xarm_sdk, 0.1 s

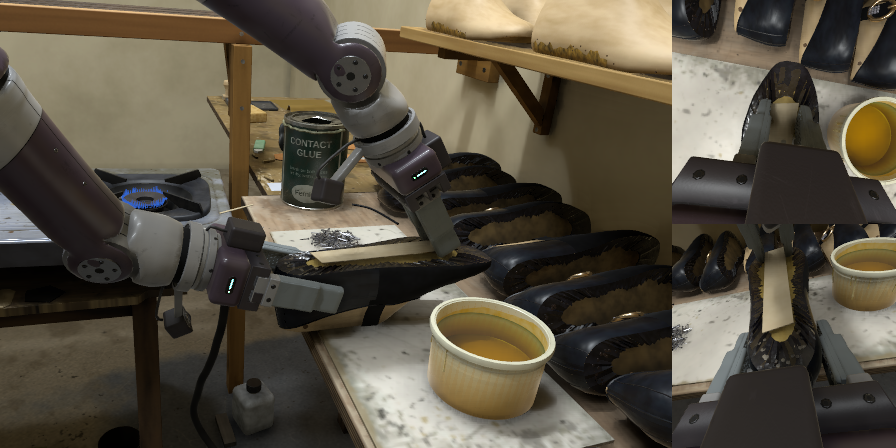R 586 62 579, 96 0 -27, 0 -100 0, 68. L 725 62 626, 55 0 -84, -1 -100 0, 29. Camera 405 -473 878, 32 87 -38, 95 -31 8
right.set_servo_cartesian([586.3, 62.4, 579.2, -179.4, -74.1, -0.6])
right.set_gripper_position(616)
left.set_servo_cartesian([725.4, 62.0, 625.8, 179.9, -33.2, -0.2])
left.set_gripper_position(259)

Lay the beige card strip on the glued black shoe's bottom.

right.set_servo_cartesian([586.3, 62.3, 579.1, -179.5, -74.0, -0.5])
right.set_gripper_position(581)
left.set_servo_cartesian([725.4, 62.0, 625.5, 179.9, -33.2, -0.2])
left.set_gripper_position(394)
